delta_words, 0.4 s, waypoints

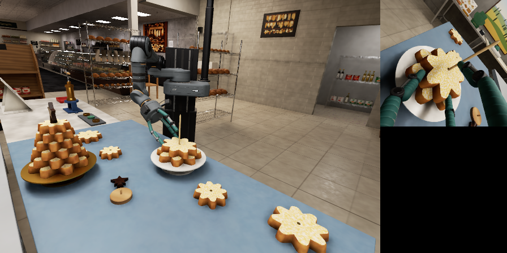R -61 333 789, 62 47 -63, 34 -88 -33, 84. Camera 1249, 2 33 94, 100 -6 0

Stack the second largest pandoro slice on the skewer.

R right 0 tipaway 0 open 39
